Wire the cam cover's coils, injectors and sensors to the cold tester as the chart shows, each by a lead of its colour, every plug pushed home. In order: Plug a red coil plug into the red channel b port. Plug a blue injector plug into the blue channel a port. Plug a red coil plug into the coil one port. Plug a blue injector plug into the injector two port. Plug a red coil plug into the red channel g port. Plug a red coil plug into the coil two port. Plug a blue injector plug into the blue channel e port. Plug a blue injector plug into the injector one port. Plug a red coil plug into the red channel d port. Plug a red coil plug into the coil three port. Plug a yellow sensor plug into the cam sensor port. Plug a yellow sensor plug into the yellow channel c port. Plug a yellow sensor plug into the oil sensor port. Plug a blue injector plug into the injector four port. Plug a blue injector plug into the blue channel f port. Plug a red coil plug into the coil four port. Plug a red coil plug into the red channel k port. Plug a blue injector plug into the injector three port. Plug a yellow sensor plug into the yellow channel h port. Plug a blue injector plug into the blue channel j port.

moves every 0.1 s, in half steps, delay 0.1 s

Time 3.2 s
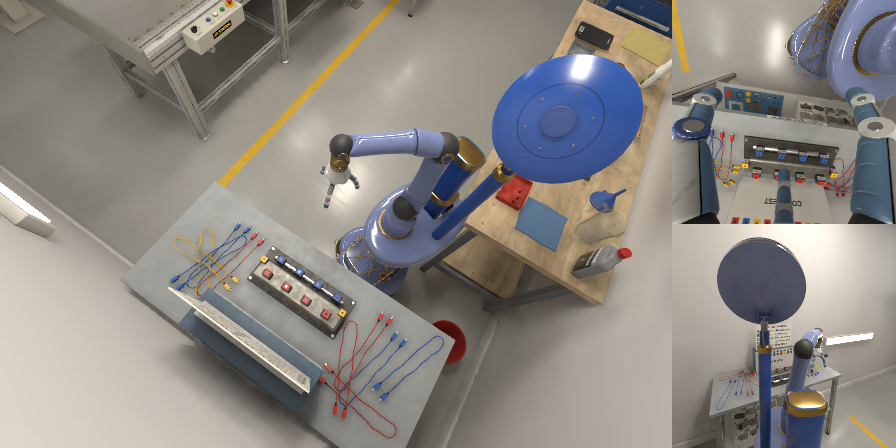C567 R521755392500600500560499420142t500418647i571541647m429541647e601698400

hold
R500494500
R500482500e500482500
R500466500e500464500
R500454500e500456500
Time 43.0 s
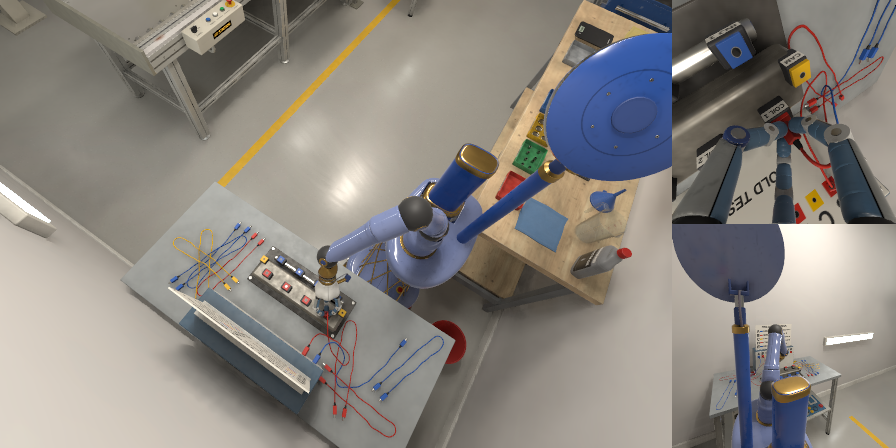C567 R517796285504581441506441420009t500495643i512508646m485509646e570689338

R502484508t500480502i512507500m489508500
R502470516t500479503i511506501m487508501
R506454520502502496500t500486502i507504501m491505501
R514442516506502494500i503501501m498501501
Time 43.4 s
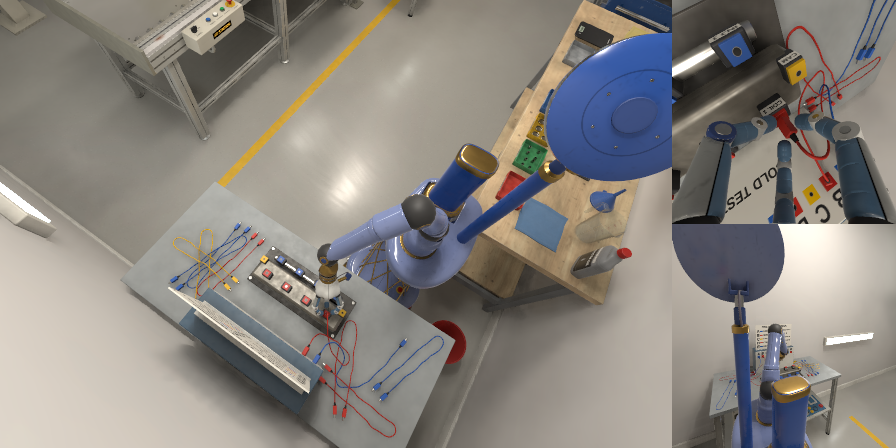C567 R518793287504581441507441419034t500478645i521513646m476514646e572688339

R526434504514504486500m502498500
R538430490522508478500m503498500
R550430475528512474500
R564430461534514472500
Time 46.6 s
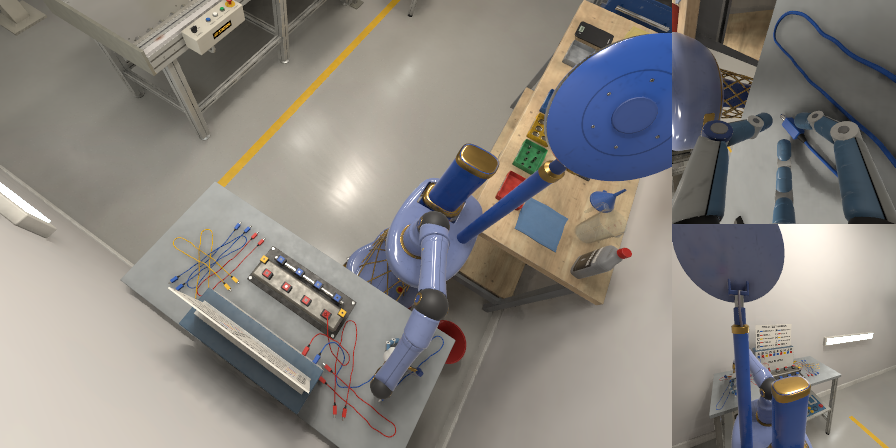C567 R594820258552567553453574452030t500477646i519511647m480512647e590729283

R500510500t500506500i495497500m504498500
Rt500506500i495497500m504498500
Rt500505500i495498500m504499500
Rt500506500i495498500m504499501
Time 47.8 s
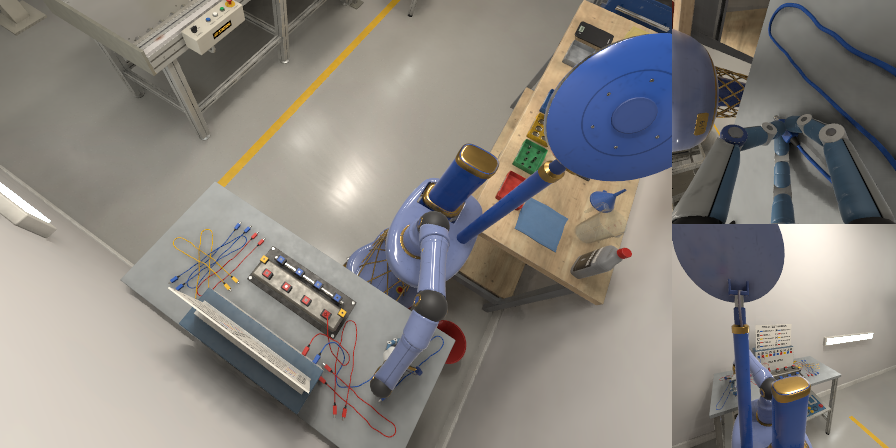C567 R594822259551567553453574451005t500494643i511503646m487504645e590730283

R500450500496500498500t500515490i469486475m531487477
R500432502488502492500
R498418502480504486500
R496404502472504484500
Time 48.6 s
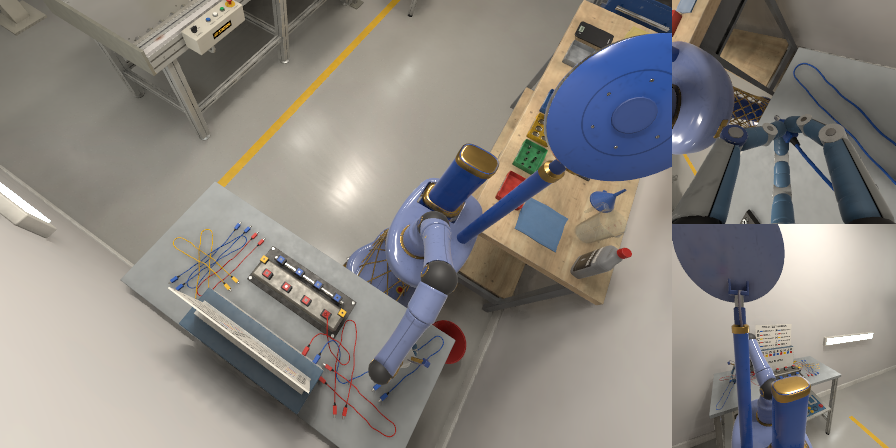C567 R594790259563572531461563433004t500494643i510503645m487504645e588704300

R480392514464504492500
R474396520464504494500
R464402526462504498500t500514492i468488475
R446420537462504502500
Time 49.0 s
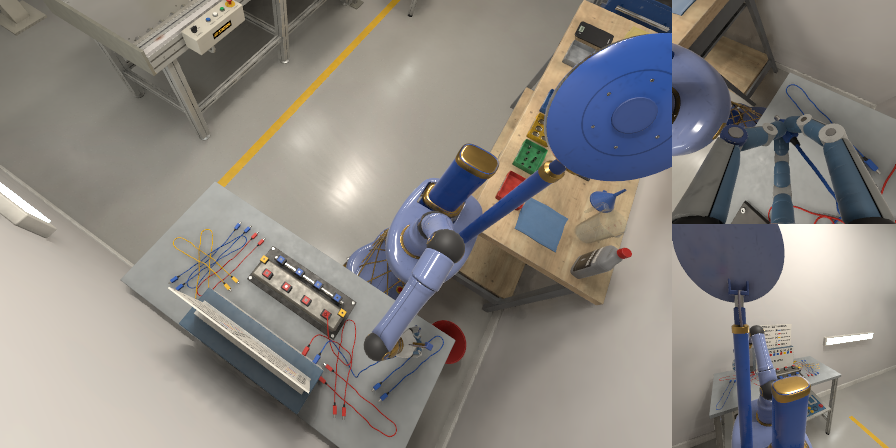C567 R590767262568573508462544419004t500494643i510503645m487504645e589690318

R427440549464504504500
R415460555464504508500
R411478559464504512500t500512492m532489476
R411492561466504514500
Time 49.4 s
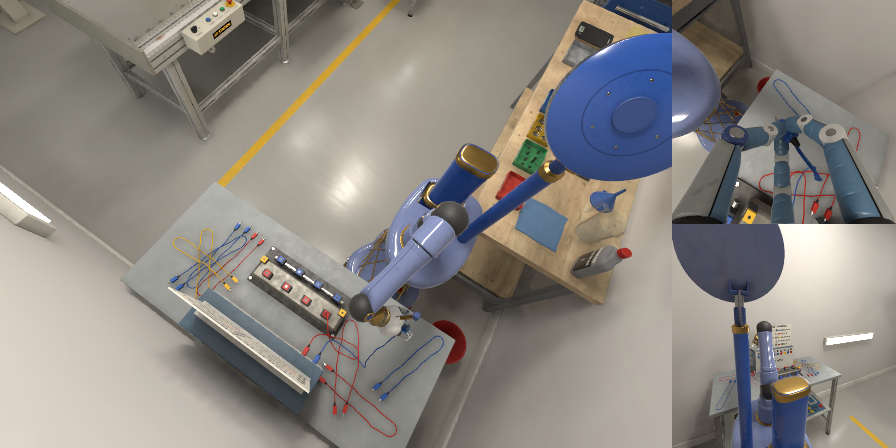C567 R575753271565574484458517411004t500495643i510504645m487504645e590682333

R409500561468504518500
R409508561470504522500t500511493i468488475
R411516563472506524500
R415524563474506526500
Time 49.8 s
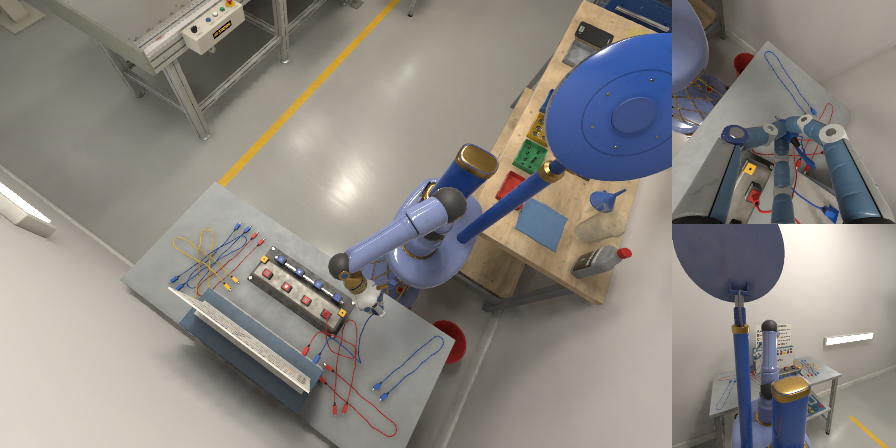C567 R555753283554575462455488412004t500494643i510504645m487504645e589680342

R417532561476504530500
R421542561478506532500
R425550559482506534500t500510494i467488474m533489475
R431560557486506536500
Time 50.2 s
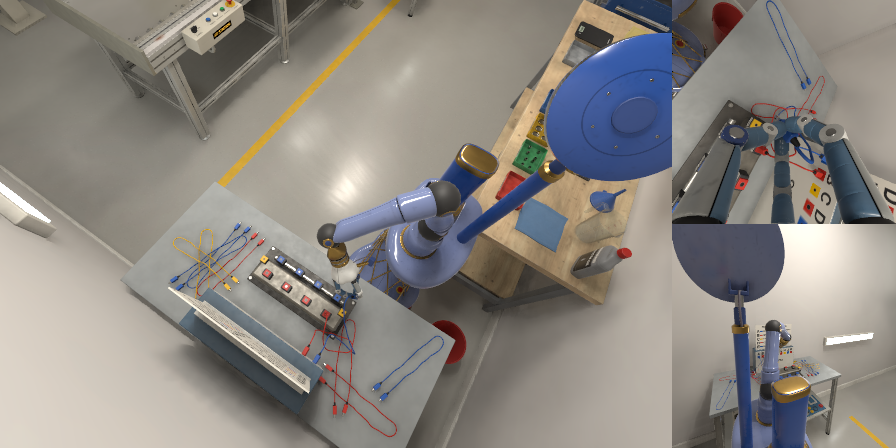C567 R536760296537575445456462419004t500494643i510504645m487504645e585681346

R437568553490506538500
R443576549494506538500e478508500
R449580545496508540500e476510498
R454584539502508538500
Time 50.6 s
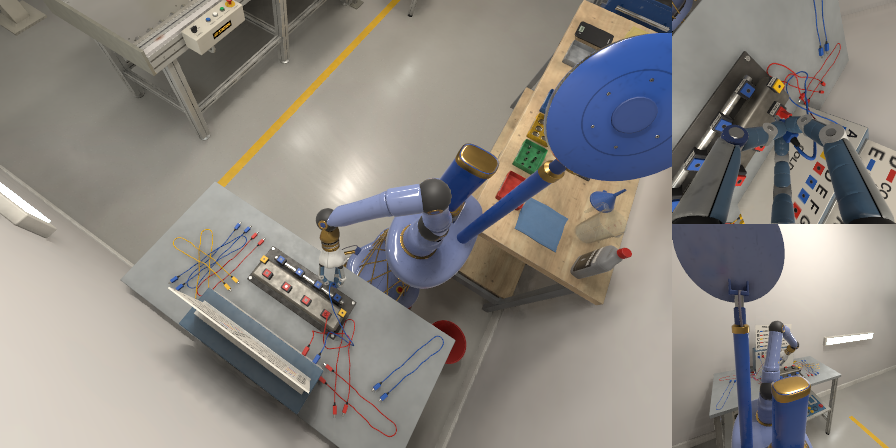C567 R522775307514576436466443425004t500494643i510504645m487504645e580682347

R460582532506506536500
R472574518506504530500t500509495m533490475
R482564508506504520500
R490554502504504510500
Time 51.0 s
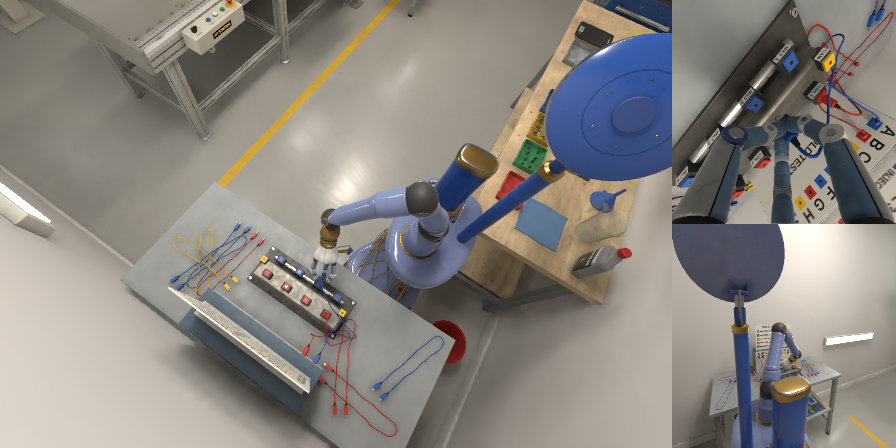C567 R512792314492577437479437426004t500494643i510504645m487504645e573686347

R494540496502502504500i467489474m532490476
R498522496
Rt500508496i468490475
hold
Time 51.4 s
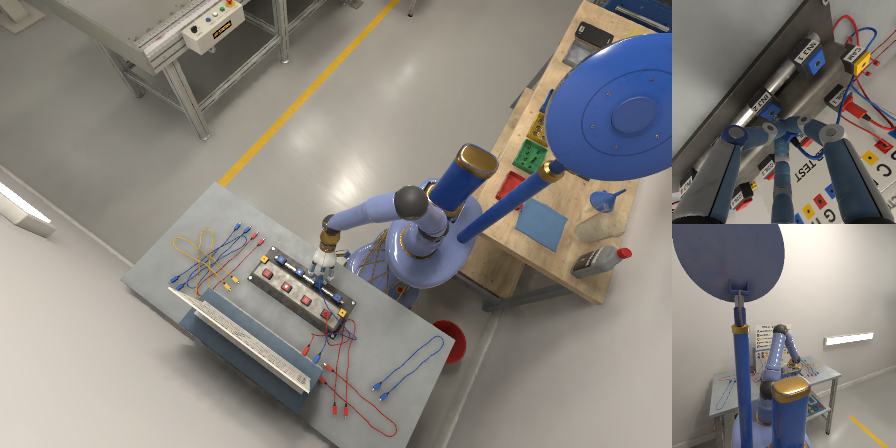C567 R510801314487578438481437425004t500494643i510504645m487504645e567689346

hold
hold
Rt500507496m532491477
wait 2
R496504498502500500500t500506497i468491476
R492508496504500500500
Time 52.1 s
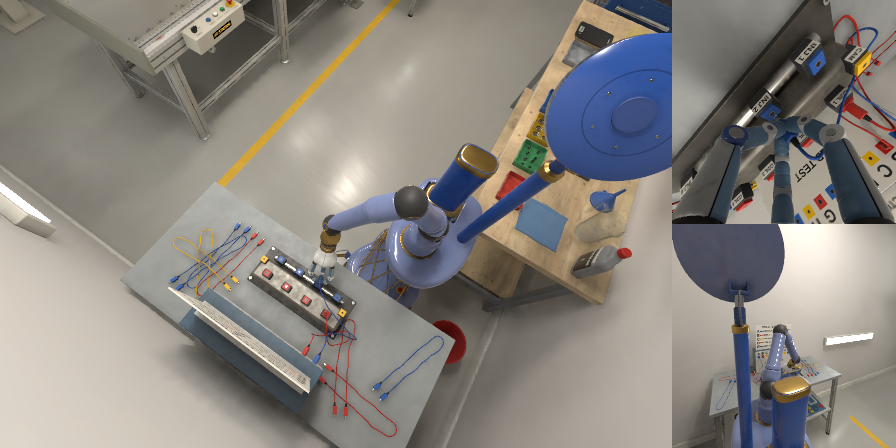C567 R510801314487578438481437425004t500494643i510504645m487504645e567689346

R494508498m532492477
R498508500
Rt500505497
hold
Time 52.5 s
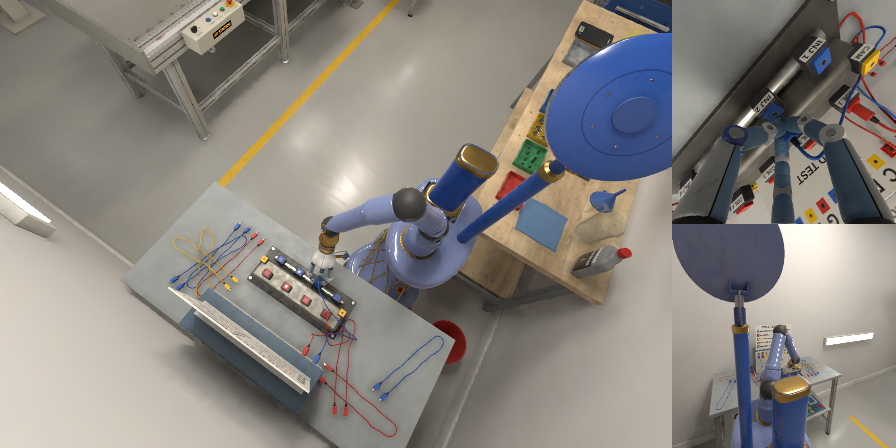C567 R509803314487579440481438424005t500494644i510504646m487505645e566690345

hold
R502502500i467491475m532491476
R504506500t500506497i467490474m533491475
R502510500
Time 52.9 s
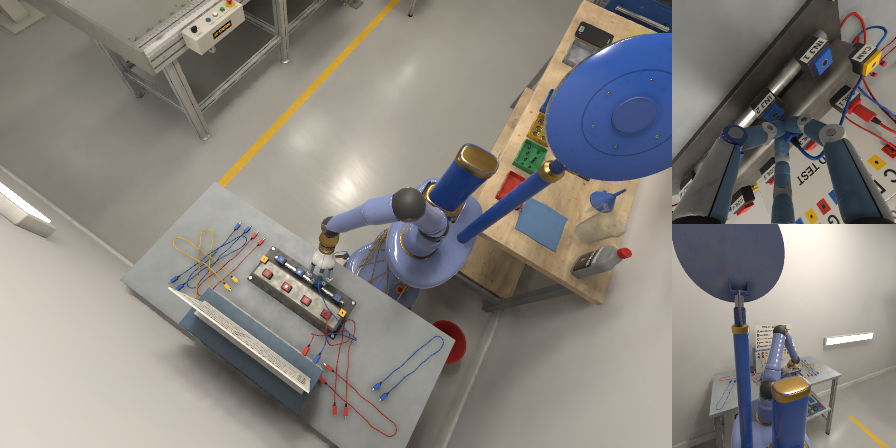C567 R509803314487579440481438424005t500493643i510504645m487504645e566690345

R500512500
R500514500i466490473
R500518500
R500520500
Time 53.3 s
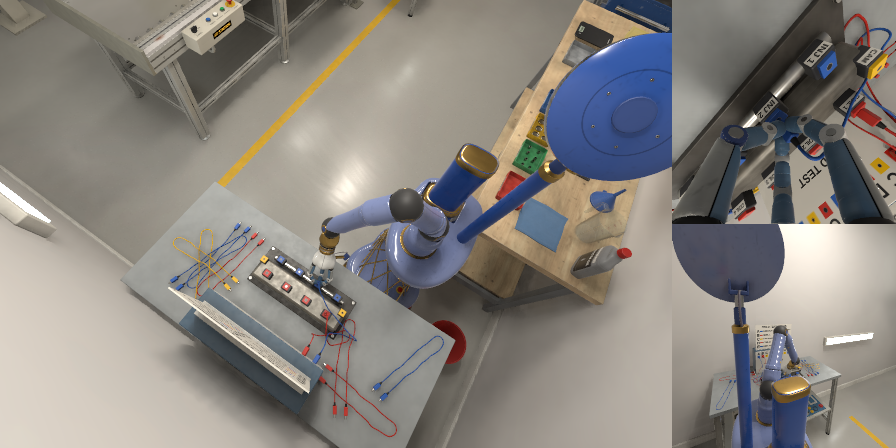C567 R509806314487579439481438424004t500494643i510504645m487505645e564691344

R500520500t500505498
Ri465489472m534489474
hold
hold
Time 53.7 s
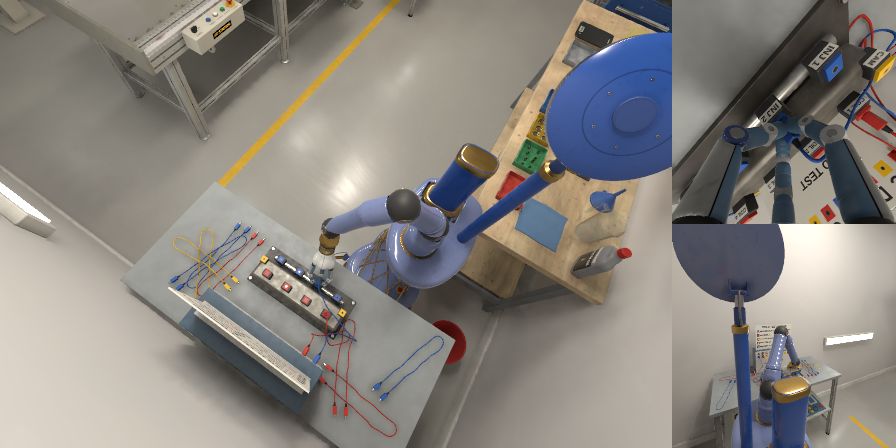C567 R509807314487578439481438424004t500495643i510505645m487506645e563692344

R500508498t500502499i481492488m519493489
R500504498t500499500i499500500m501500500
R500500498i501500500m499500500
R500498498t500498500i501501500m499501500
R500498498t500498500i501501499m499501499
R500496500t500497500i501501499m499501499
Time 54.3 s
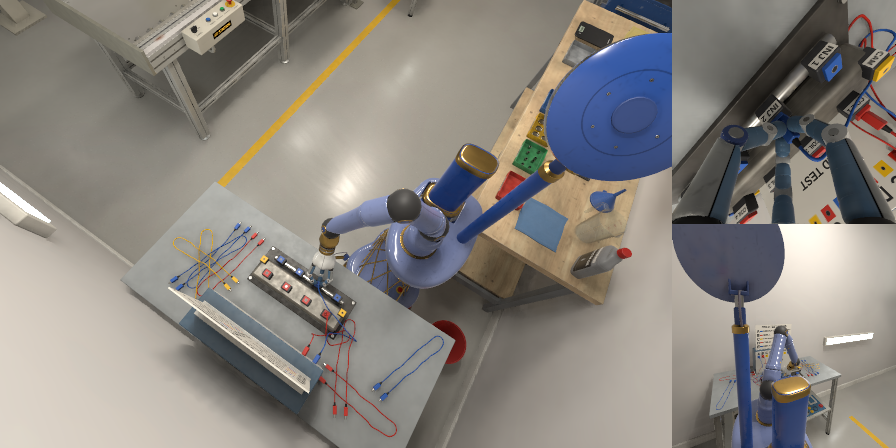C567 R509807314487579440480438424008t500494643i512506646m484507646e563692344

R502484506t500486502i508506500m493506500
R506470514t500481503i513509501m487509501
R510456512500502498500i511507501m490507502
R512448504498506494500t500491502i506504501m495503501
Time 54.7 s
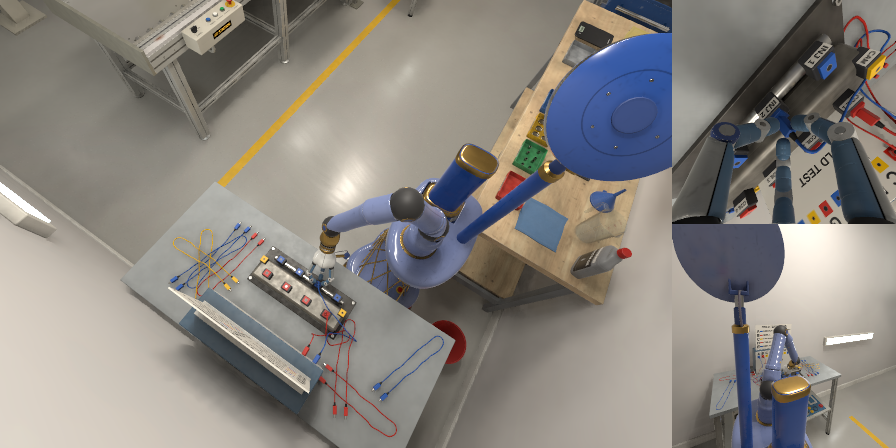C567 R510804315487579440481438424026t500482645i518510646m479512645e566690345

R514450490496516488500t500496501m501500501
R514456474496524482500
R515456456494534474500
R515456442490540470500
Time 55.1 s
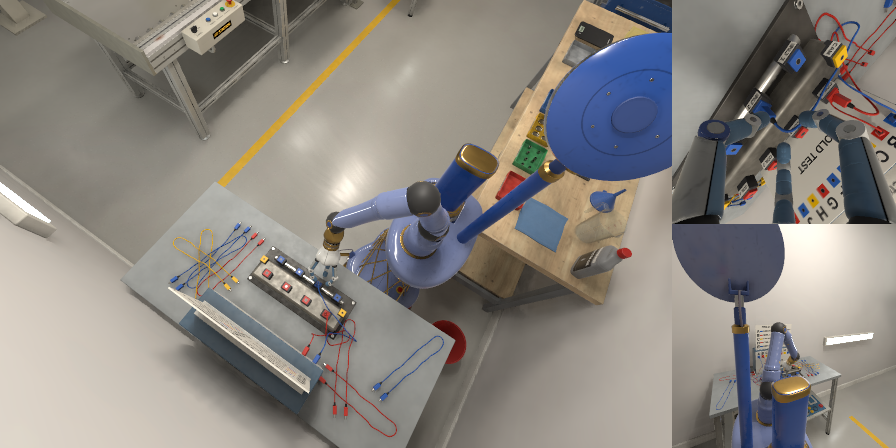C567 R513793313487579440467439428040t500473646i524514647m475514647e576684347

R517460434488542468500
R517464430488542466500
R517470426488542466500
R517476424488542466500
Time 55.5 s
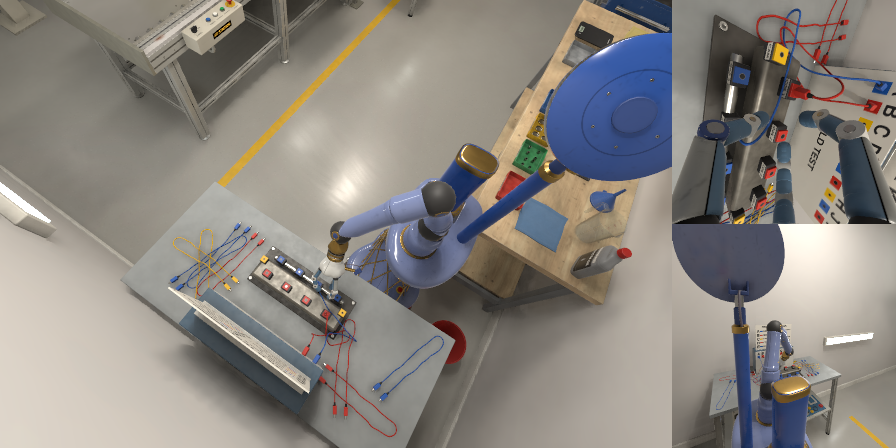C567 R517784300487578438433447448040t500472647i524514647m475514647e584681346

R519480424488542466500
R519482424488542466500
R519486422488542466500
R519492422488542466500
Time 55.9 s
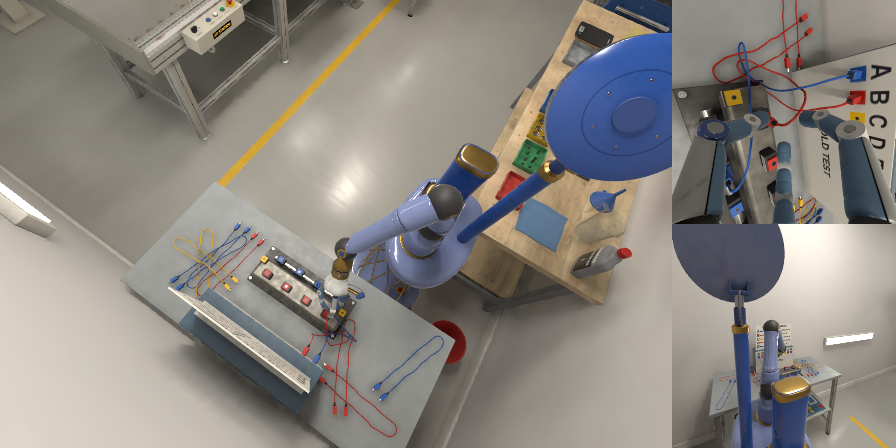C567 R521780283487576436409465477040t500472647i524514647m475514647e587681343

R519496424488540464500
R519498424488540464500
R519502422488540464500
R519506422488540464500
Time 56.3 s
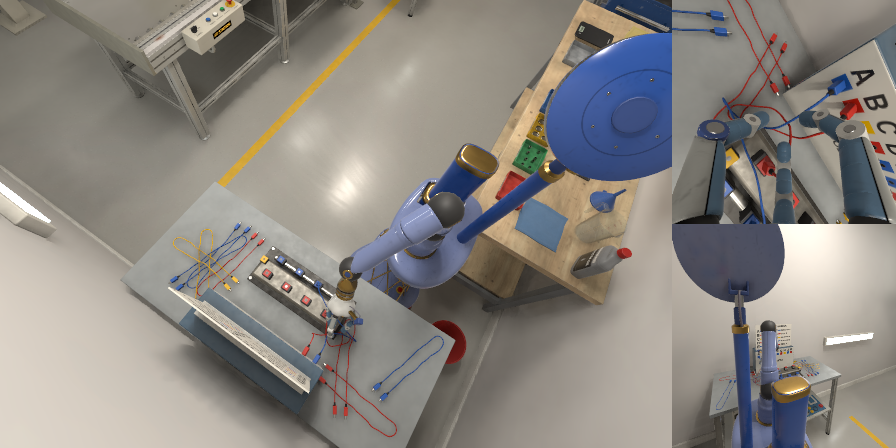C567 R525779266488575435401492508040t500472647i524514647m475514647e588682337

R519512424488540464500
R517516426488538464500
R517522426488538462500
R517528428488538462500
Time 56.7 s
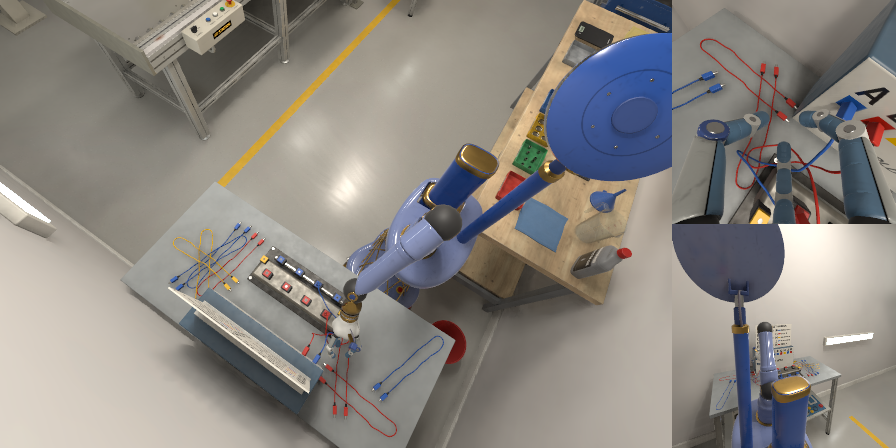C567 R529781249489573432409521536040t500472647i524514647m475514647e586685329

R519532430488538462500
R517538434488538462500
R515542434490536460500
R513546438490536460500
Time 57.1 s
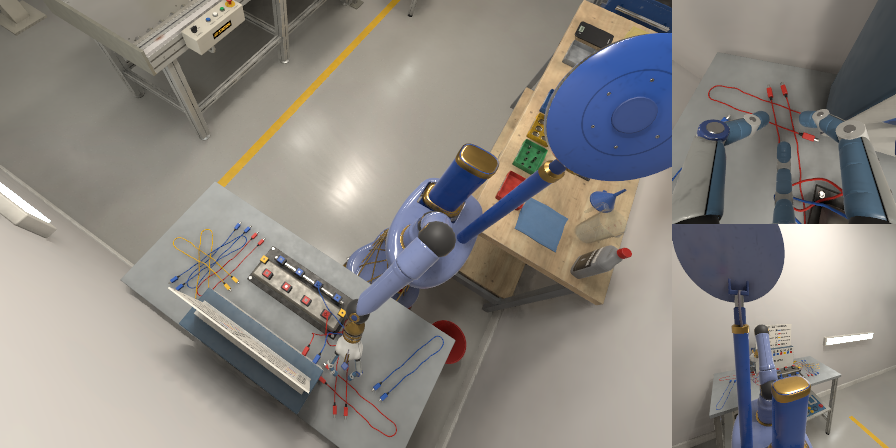C567 R533788233491570430433548557040t500472647i524514647m475514647e583691319

R513550442490536460500
R513554444490536460500e483546452
R509556448492534460500
R509554454492532462500
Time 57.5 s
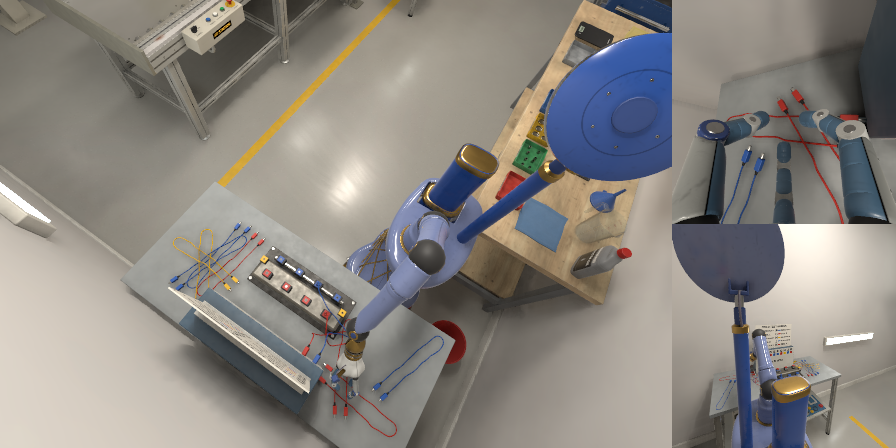C567 R536799220494568427469568567040t500472647i524514647m475514647e578700309

R504548466494526470500
R500542476496518478500
R500542482496512486500
R500540484498506494500
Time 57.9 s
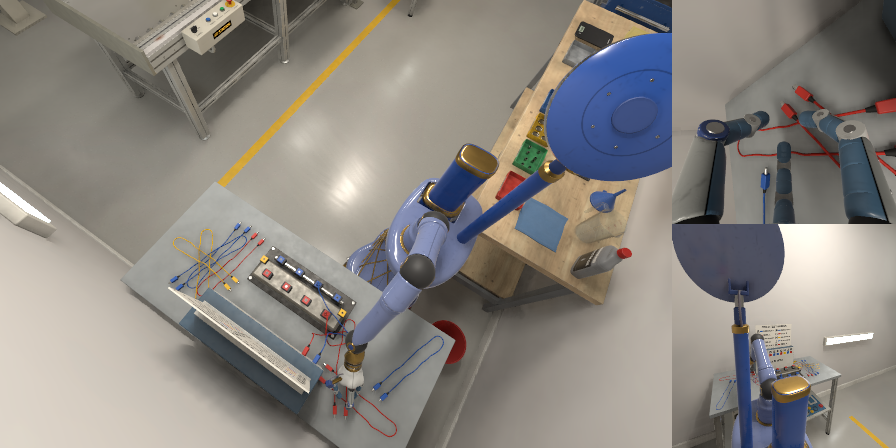C567 R538810211497567426499574567040t500472647i524514647m475514647e574710302

R500524490
hold
hold
hold
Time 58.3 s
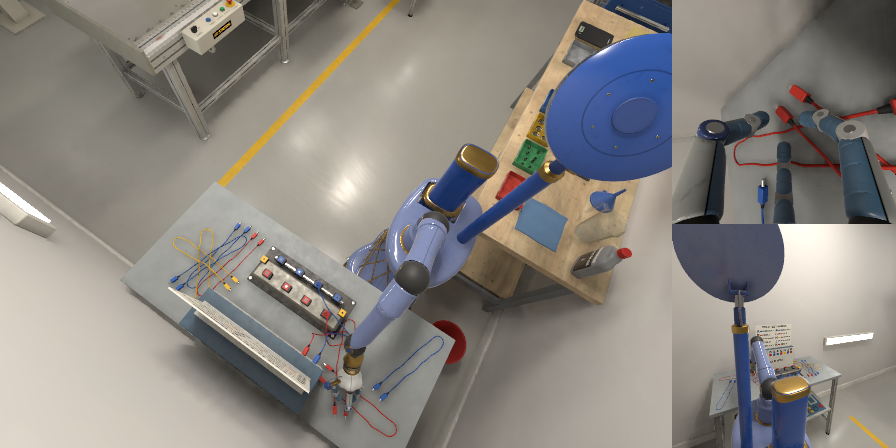C567 R538815209496567426503574567040t500472647i524514647m475514647e572714299

hold
R502508474t500505500i496497500m505497500
R505516452500500498500
R505524458t500505500i496497500m505497500
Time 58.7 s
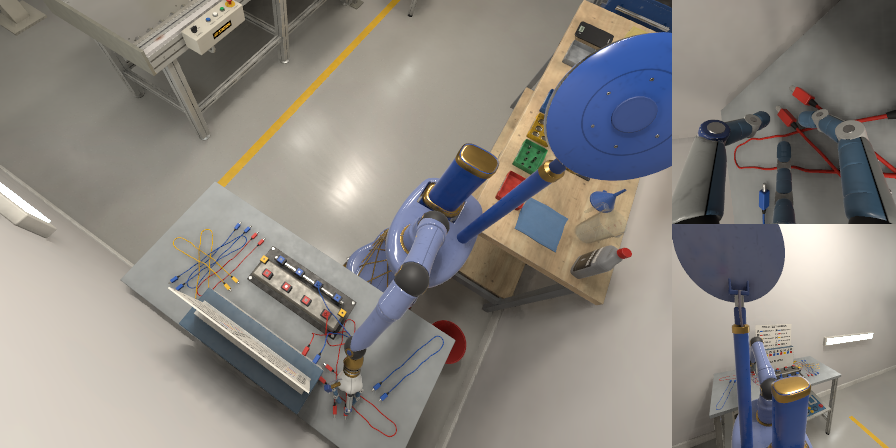C567 R538816205497567426503574567036t500474647i523513647m477513647e572715298

R502524478t500505500i495497500m505497500
R500522492t500505500i495498500m505497500
R500518496t500505500i495498500m505497500
R500510500t500505500i495497500m505497500
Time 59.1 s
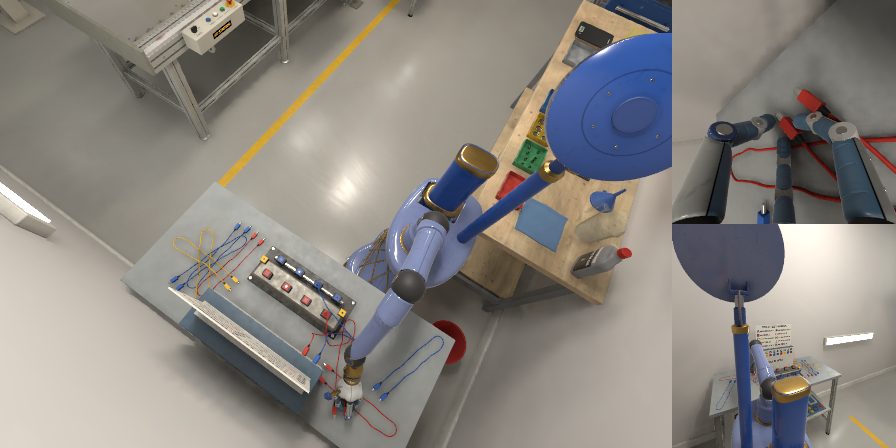C567 R538821201497567426503574567023t500481647i517509647m483509647e571722295

Rt500505500i496498500m506498500
Rt500505500i495499500m506499500
Rt500505500i497500500m506499499
R498502500t500501500i498501500m503501499
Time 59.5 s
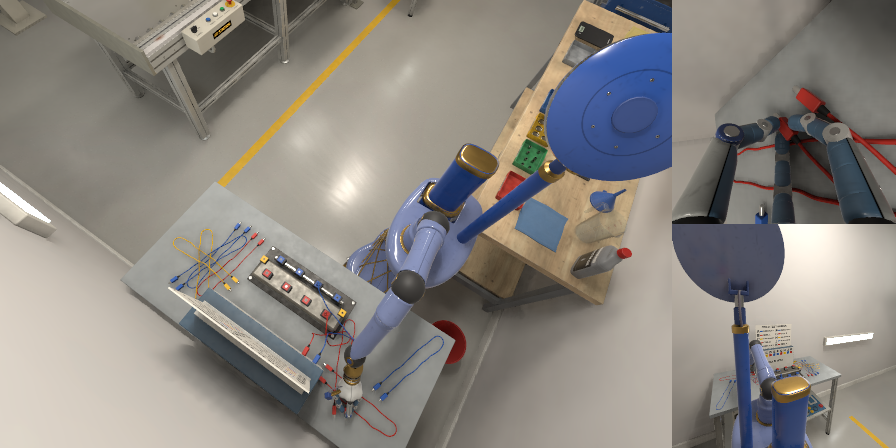C567 R539822201497567426503575567012t500487647i514506647m486505648e571722294

Rt500506497i490496495m512496494
Rt500512493i481491489m520491488
Rt500518489i475487483m527488482
Rt500517490i473487482m528488481
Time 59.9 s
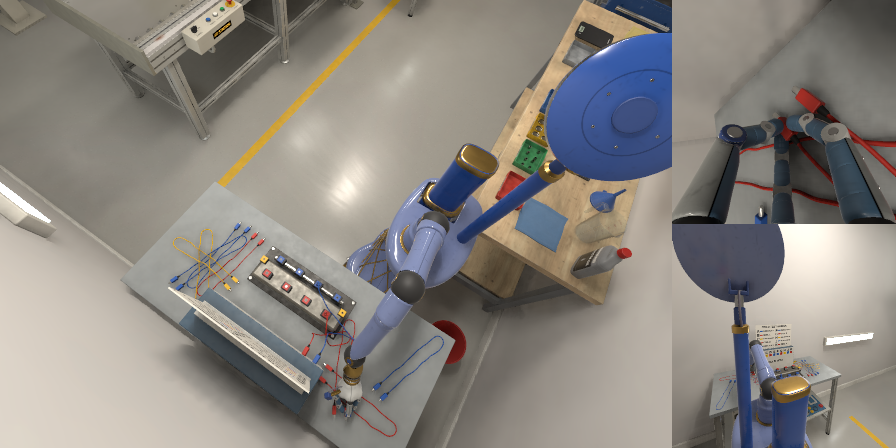C567 R538822201497567426503575567007t500491645i512504646m488503646e571723294

Rt500516490
R500496502i473488482m528488481
R500478504
R500452508t500515491i474488482m527488481
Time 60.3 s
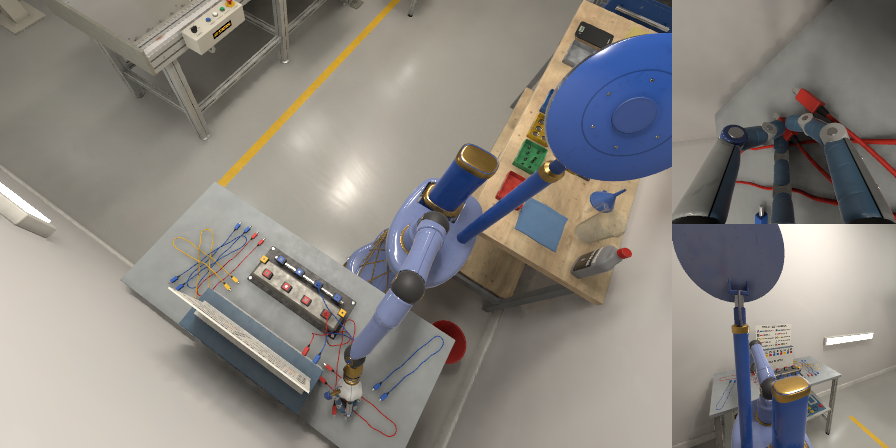C567 R538821201497567426503574567005t500493644i512504646m488503646e571722295

R504430522500504500500
R508416536500508500500t500514492i475489483m527489482
R509412550500510500500
R509416562502510500500
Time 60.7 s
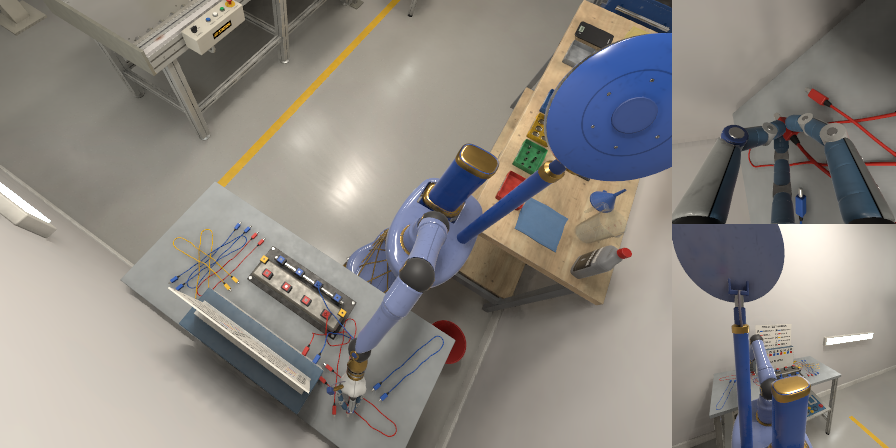C567 R539805207494566425506575566005t500494644i512504646m488503646e575711301

R511420570502510500500t500512493i476489484m525489483
R511424574502510500500
R503430578500510500500t500511493i477490485m524490484
R491434580500510498500
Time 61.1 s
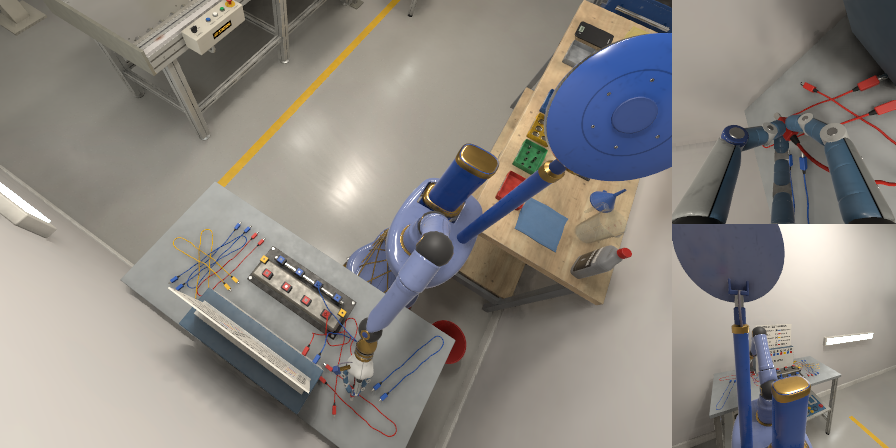C567 R541788222487566426511575566005t500494644i512504646m488503647e582694315

R477440582502510498500i478490486m524490485
R463446582502510500500
R449454579500510500500
R437460575500510500500
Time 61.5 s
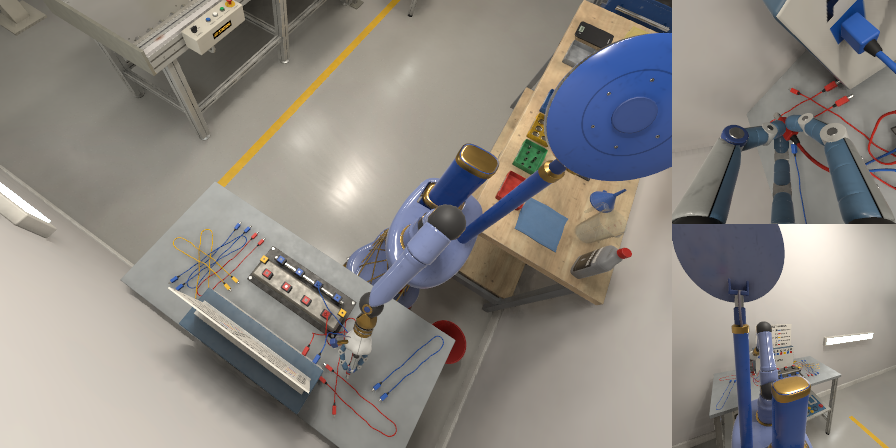C567 R535776240482566427516575564005t500494644i512504646m488503647e589684330

R429466573500510500500
R425472569500510500500
R421476565500510500500
R417480563500510500500
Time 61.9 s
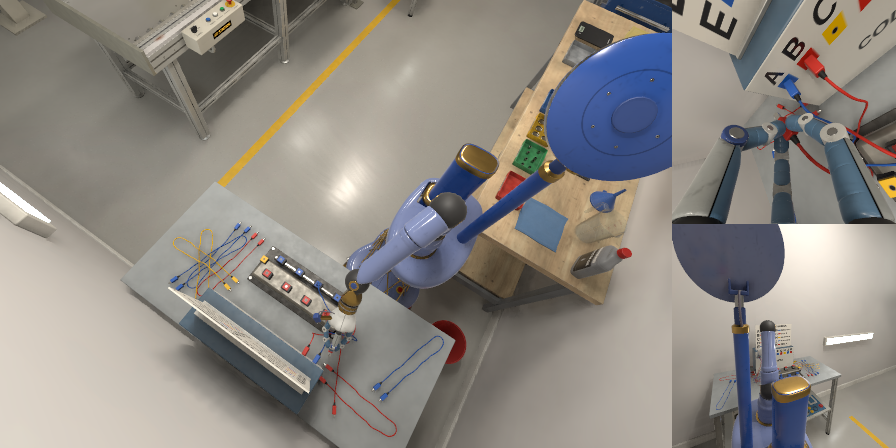C567 R519769256476566429521575563005t500494644i512504646m488503647e589681338

R413482561498510500500
R413484559498510500500
R413488559500510500500
R413490561500512502500
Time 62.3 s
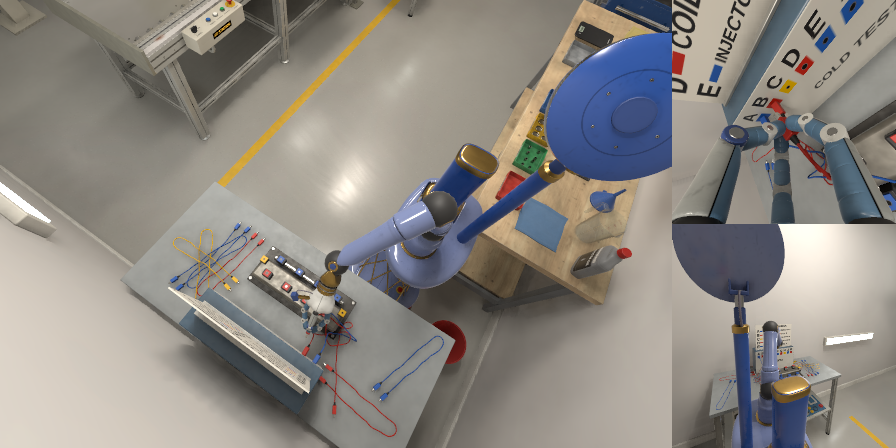C567 R500765269471565430526576560005t500494644i512504646m488503647e584683339

R413490559498512502500e464518492
R413492559496510502500
R413500559498510502500
R415510561498510502500
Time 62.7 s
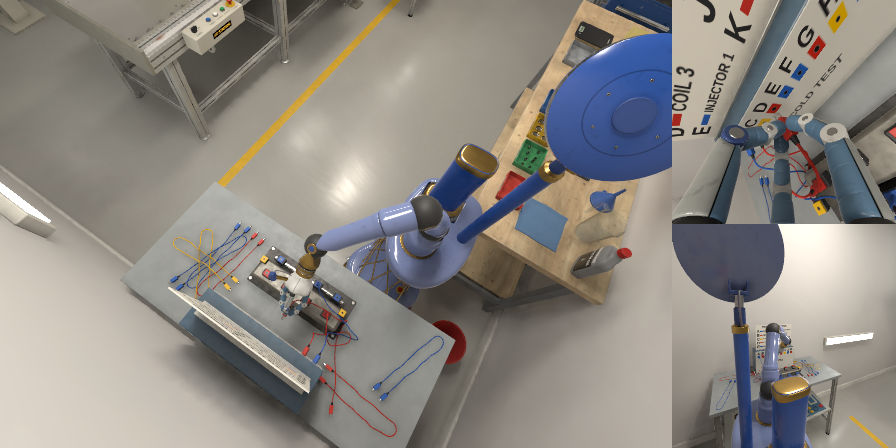C567 R481763282466564432530577557005t500494644i512504646m488503647e575687338

R427532553498512502500
R440554537498512502500
R450554503498508502500
R456544475498506502500
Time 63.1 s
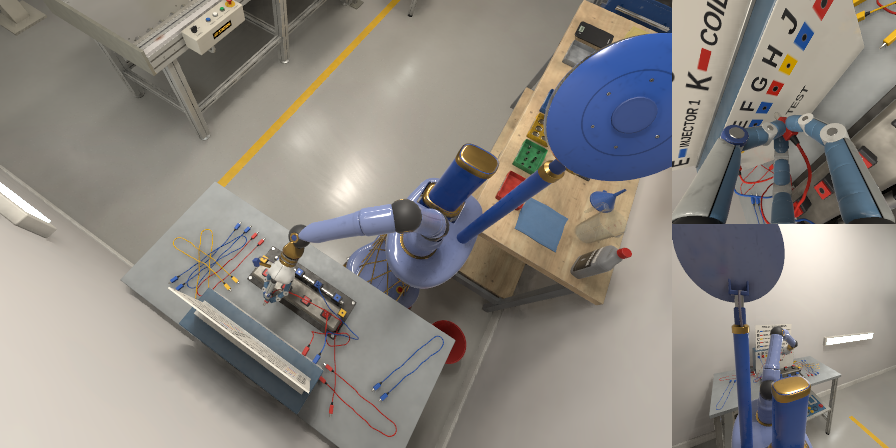C567 R466771292460563434534577554005t500494644i512504646m488503647e563694338

R466528466
R478514468
R490504482
R498500494t500510494i479490487
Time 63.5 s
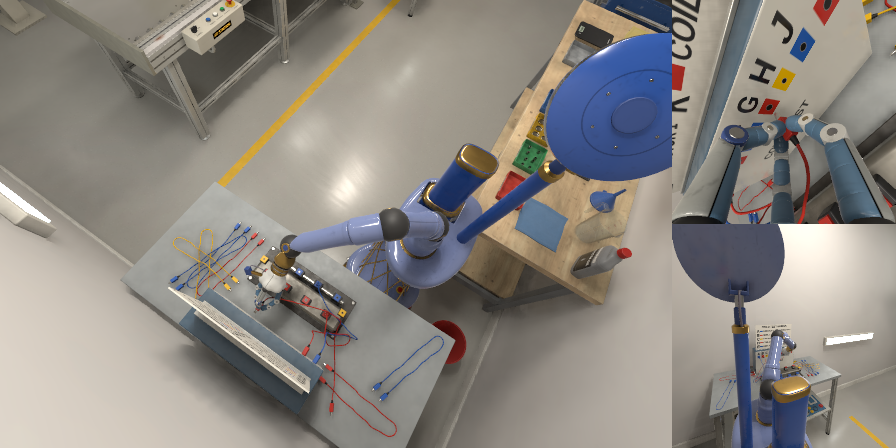C567 R459777285459563434534578553005t500494644i512504646m488503647e557701334

hold
hold
Rm524491485
hold
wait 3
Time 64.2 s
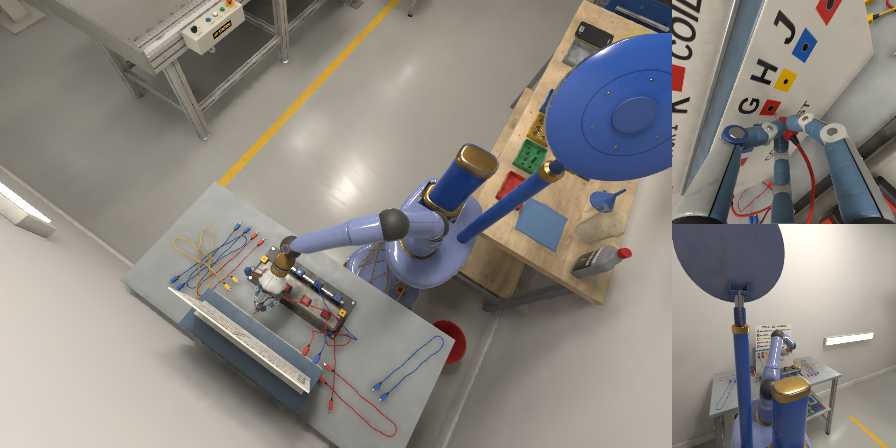C567 R459777285458563434534578552005t500494644i512504646m488503647e556701334

hold
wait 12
Ri480489487m524492485
hold
hold
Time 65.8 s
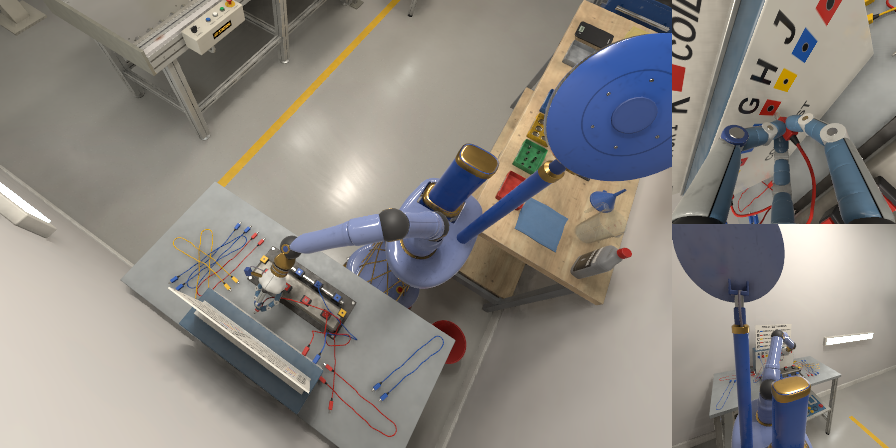C567 R459777285458563434534578552005t500494644i512504646m488503647e556701334

hold
hold
hold
R496498494500494500500
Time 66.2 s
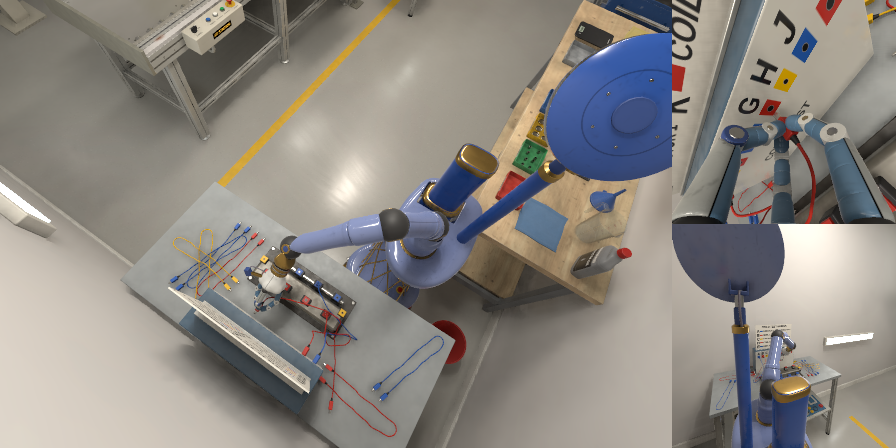C567 R459777285458563434534578552005t500494644i512504646m488503647e556701334

R492496490500488500500
R490498492
R494500494
R498498494
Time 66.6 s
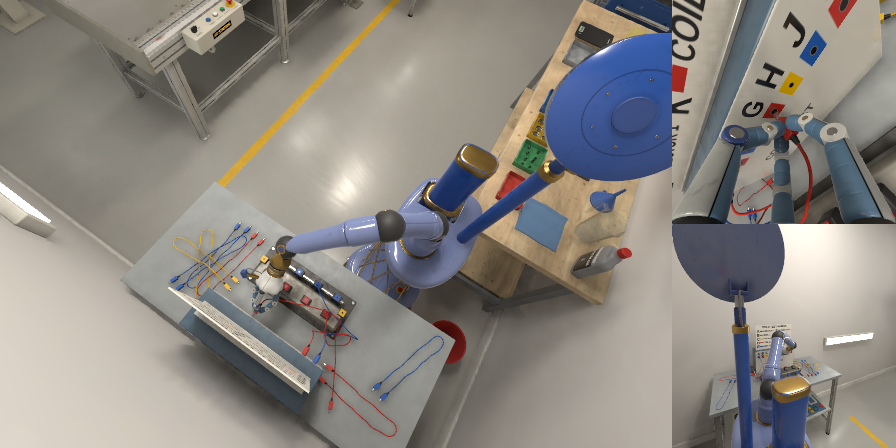C567 R457776283462563432531578554005t500494644i512504646m488503647e554703333

hold
hold
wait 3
R498500498
R496500496
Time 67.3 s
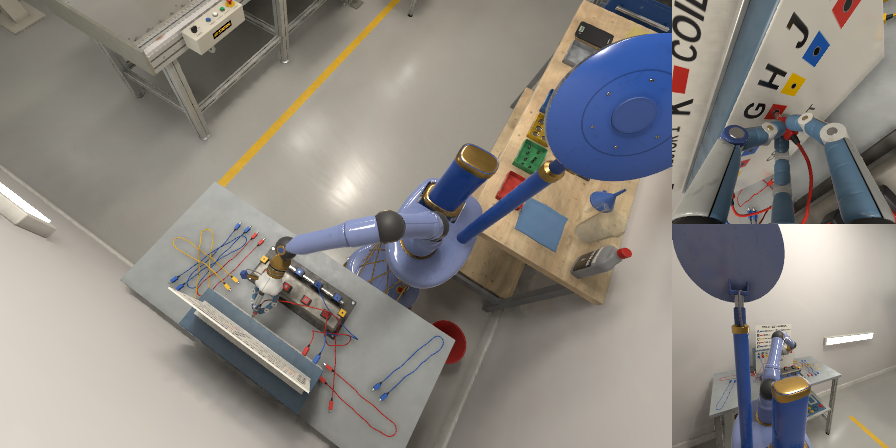C567 R457776283462563432531578554005t500494644i513504646m488503647e554703333

R494500492i479491487m524490484
R492500490
R490500486
R490500482
